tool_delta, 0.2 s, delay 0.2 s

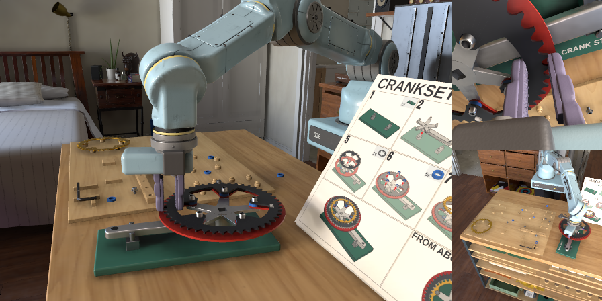R -77 253 556, 0 100 -2, -99 -1 -10, 18. Base. Camera 1156, 0 29 96, 100 -1 0

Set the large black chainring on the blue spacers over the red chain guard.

R500500499500500500515 B500500500
